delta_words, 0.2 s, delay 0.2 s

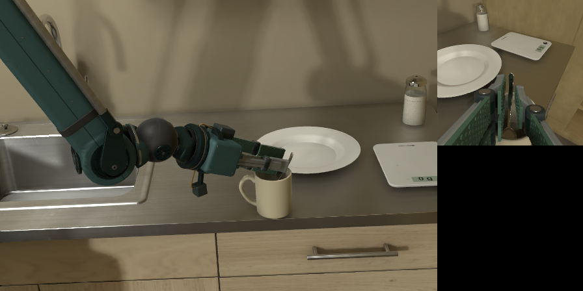R 82 669 1302, 77 44 46, 52 0 -86, 14. Camera 784, -3 43 90, 100 6 0

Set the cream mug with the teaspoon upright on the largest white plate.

R left 14 up 27 near 7 tipnear 2 cw 1 tipleft 5 open 11
